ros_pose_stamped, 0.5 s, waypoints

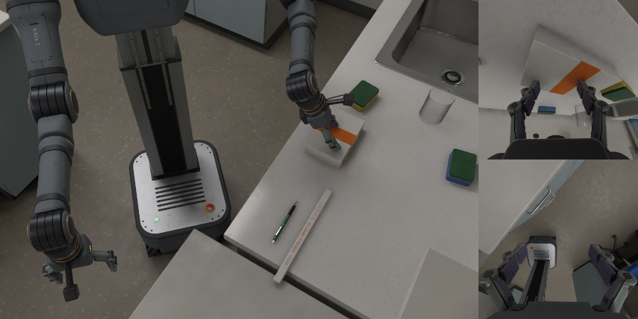R 640 -216 105, 0 0 -100, 0 -100 0, 106. L 376 470 57, 13 49 -86, -97 26 0, 70. Camera 1051 37 1079, -54 12 -83, 23 97 0
right_pose: {position: {x: 0.6404, y: -0.2165, z: 0.1053}, orientation: {x: 1.000, y: 0.000, z: -0.001, w: 0.001}}
right_gripper: {position: 0.1060}
left_pose: {position: {x: 0.3759, y: 0.4700, z: 0.0569}, orientation: {x: -0.588, y: 0.765, z: 0.161, w: 0.208}}
left_gripper: {position: 0.0704}

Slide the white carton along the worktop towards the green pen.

right_pose: {position: {x: 0.6412, y: -0.2168, z: 0.1047}, orientation: {x: 1.000, y: 0.000, z: -0.001, w: 0.001}}
left_pose: {position: {x: 0.4284, y: 0.3087, z: 0.0512}, orientation: {x: -0.595, y: 0.785, z: 0.106, w: 0.137}}
left_gripper: {position: 0.0699}
